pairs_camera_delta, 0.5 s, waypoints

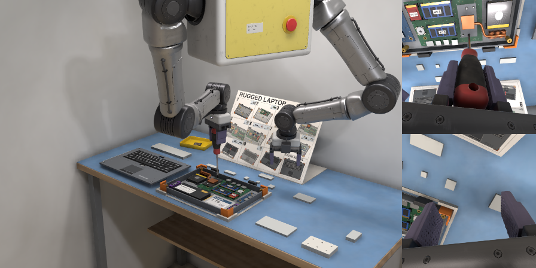R 303 93 1800, 4 86 50, 99 4 -15, 82. L 61 17 1830, 1 94 34, -53 -29 80, 31. Base. Camera 829, -1 -94 -34

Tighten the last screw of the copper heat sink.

R: position x=+0 y=+0 z=+0 | L: position x=+1 y=+1 z=+1 rotation rx=+0.6 ry=+59.6 rz=+22.0 grip=-9 | base forward=+0 left=+0 turn_left=+0.0
